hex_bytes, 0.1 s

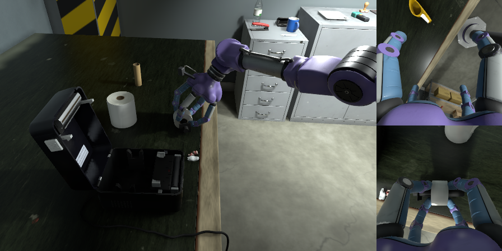R -3 565 801, -54 84 -10, 46 38 80, 53, tips 0 -36 178, 37 3 178, 2 36 177, -36 -3 177. L -46 212 -288, 0 100 0, 31 0 95, 195, tips 0 110 179, 110 0 179, 0 -110 179, -110 0 179. Camera 611, 1 61 80, 100 -2 0

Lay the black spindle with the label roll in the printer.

8047F77F9800800800CDD800800800800800800800800800800800800800800800800800800000800800800800800800800800800800800800
